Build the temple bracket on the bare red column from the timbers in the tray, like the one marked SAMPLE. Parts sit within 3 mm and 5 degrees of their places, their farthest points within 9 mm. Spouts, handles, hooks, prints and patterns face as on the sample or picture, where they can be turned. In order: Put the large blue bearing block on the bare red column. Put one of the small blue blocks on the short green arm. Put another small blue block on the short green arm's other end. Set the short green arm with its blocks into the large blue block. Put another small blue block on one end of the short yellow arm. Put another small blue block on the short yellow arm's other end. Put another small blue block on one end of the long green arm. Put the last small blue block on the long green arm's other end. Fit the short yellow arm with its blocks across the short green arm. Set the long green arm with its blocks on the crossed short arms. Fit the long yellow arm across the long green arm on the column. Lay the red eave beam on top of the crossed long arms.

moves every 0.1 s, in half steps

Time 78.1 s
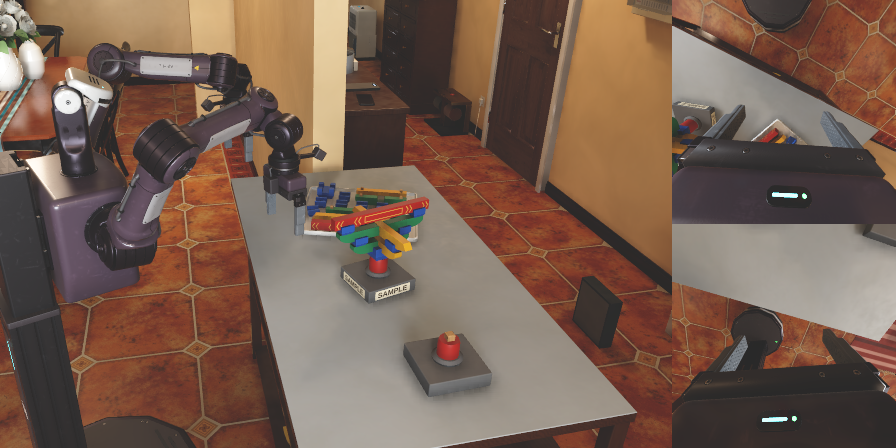C527 R473672580500600500557500418110e424606522 L434668675500600500443500582110e357604664

R497498501 L496500500
R497496501 L496496500
R496488500e503488503 L497488501e505490498
R496476500e503476503 L497476501e506478501
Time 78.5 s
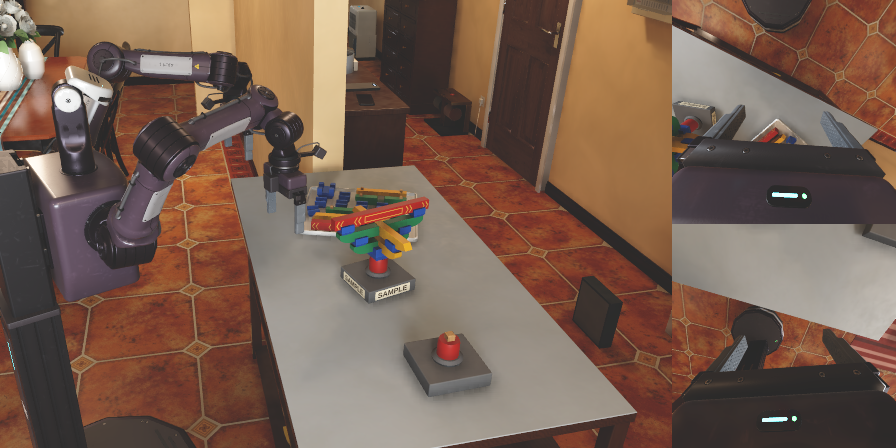C527 R473670580500600500557500418110e423605522 L434666676500600500443500582110e357603663

R496464500e505466504 L496466500e506468502
R496456500e502460505 L496458500e504462500
R497450501e501454509 L496450500e508458492
R498446499e498454510 L498446499e507458488
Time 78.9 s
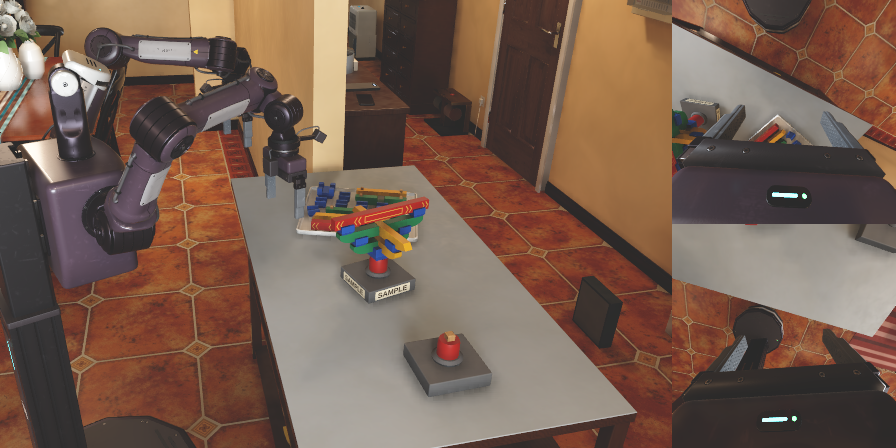C527 R473660580500600500557500418110e423596522 L434656675500600500443500582110e357595663

R498452499e501456509 L498452499e507460494
R496458500e502458505 L496458500e506462501
R496460500e505460504 L496460500e504462502
R497456501e505460504 L497460501e504460500
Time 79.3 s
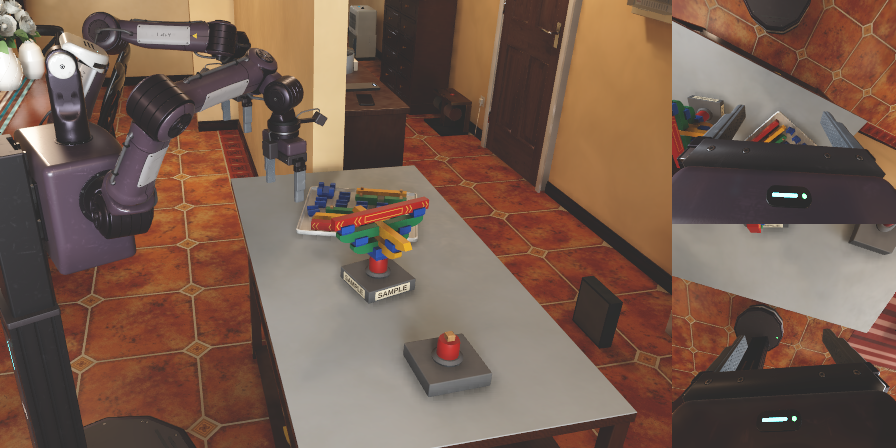C527 R473650580500600500557500418110e423587523 L434646675500600500443500582110e357585662

R497456501e504458506 L496458500e504460500
R496456500e502458505 L496458500e505462498
R496460500e503460503 L496460500e506464501
R497460501e505460504 L496460500e506464501
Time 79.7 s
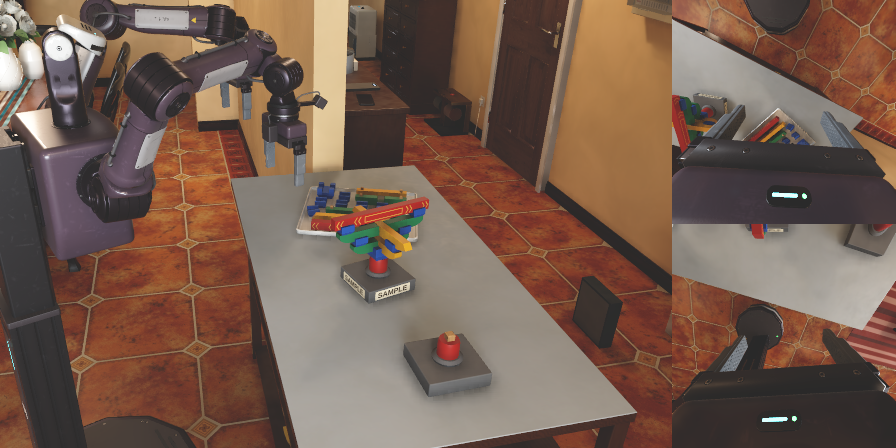C527 R473641580500600500557500418110e423578523 L434637675500600500443500582110e357576662

R497460501e505460504 L497460501e504462500
R496456500e502458505 L497458501e505460498
R496456500e502458505 L496458500e505460498
R496458500e504458506 L496458500e506462501
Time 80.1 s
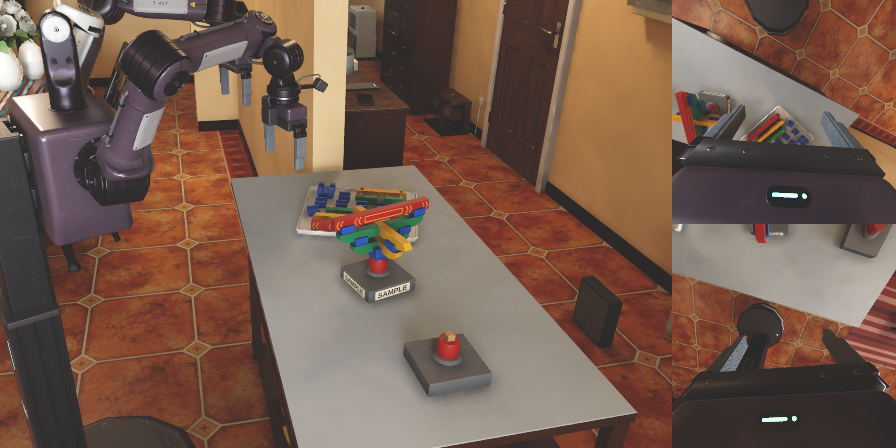C527 R473632580500600500557500418110e423568523 L434628675500600500443500582110e357567662

R496460500e505460504 L496460500e506462502
R497458501e505460504 L496460500e506462501
R497462501e505460504 L496464500e506462502
R496470500e509464499 L497472501e504466510
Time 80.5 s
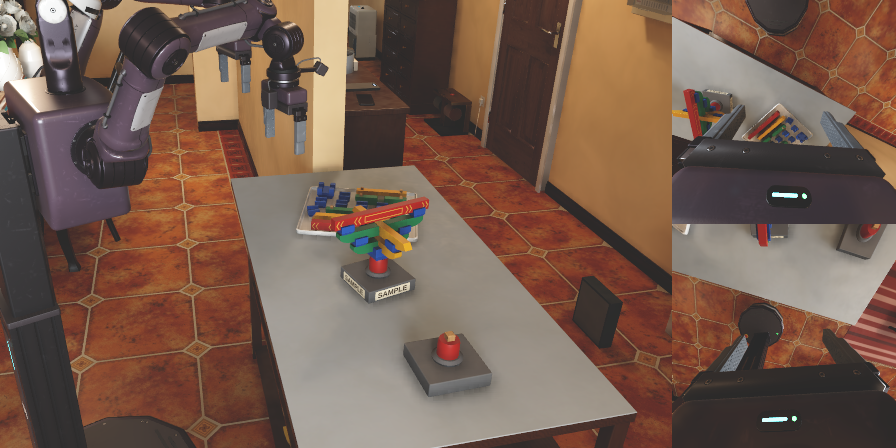C527 R473624580500600500557500418110e423559522 L434620675500600500443500582110e357558663

R496482500e509478499 L496482500e503478508
hold
hold
hold
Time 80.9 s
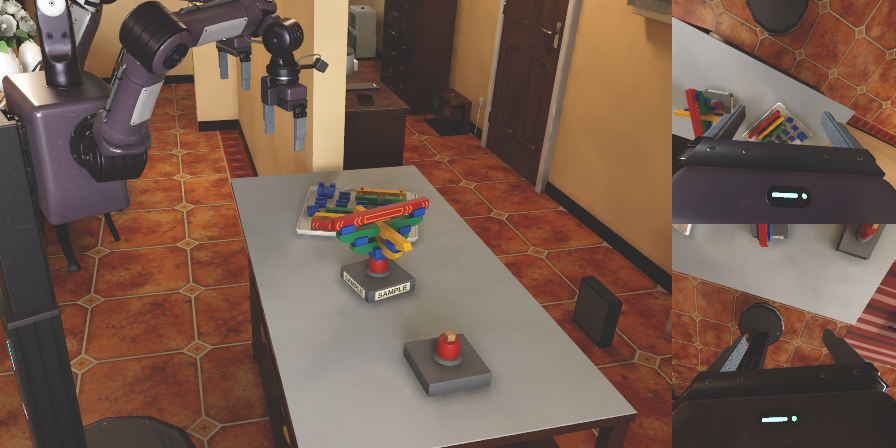C527 R473623580500600500557500418110e424557522 L434619675500600500443500582110e357554664

hold
hold
B501501497
B502503491
B505507482
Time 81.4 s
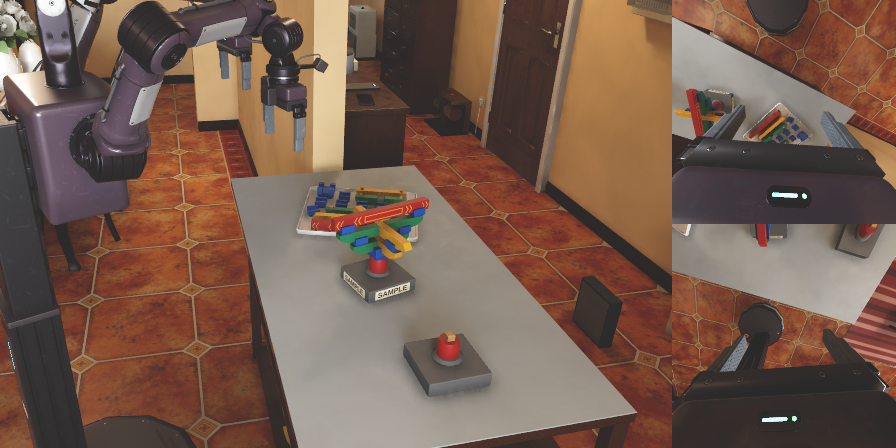C527 R473622579500600500556500417110e423557521 L435618675500600500444500583110e357554664

B508510472
B510513463
B512516456
B515519449
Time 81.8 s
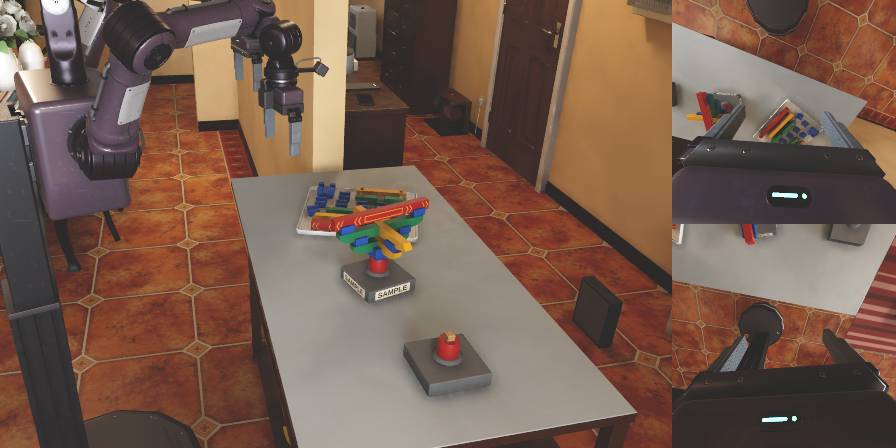C527 R472622572500600500547500412110e416557521 L445619672500600500453500588110e367555670

B517520442
B519522435
B520524430
B521525427
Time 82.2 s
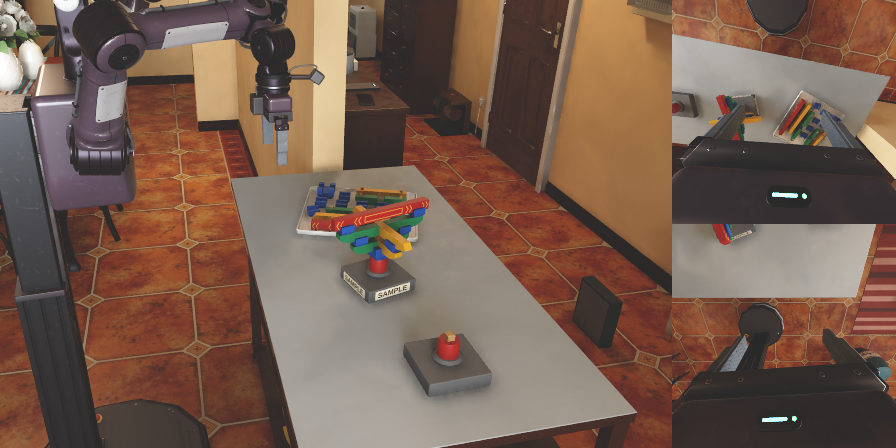C527 R469622560500600500529500404110e404557520 L462618663500600500471500596110e385555676

B522526424
B523527422
B523528420
B523527421
